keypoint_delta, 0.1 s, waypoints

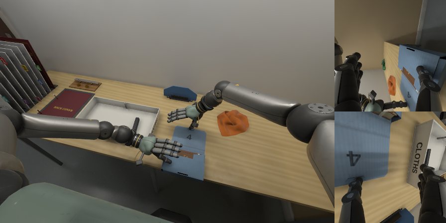R 76 636 470, -57 82 4, -82 -57 6, 126, tips 0 -75 145, 23 74 147, 0 74 147, -23 74 147. L 21 583 254, 92 23 -32, -22 97 8, 126, tips 0 72 146, 23 -74 147, 0 -74 146, -23 -74 147. Base. Camera 699, 0 75 66, 100 0 0

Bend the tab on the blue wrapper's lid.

R508482501497498498504504499t500499499i500500500m500499501r500500500 L498508500499502502501503501t500526485i500501500m500501500r500501500 B500500500
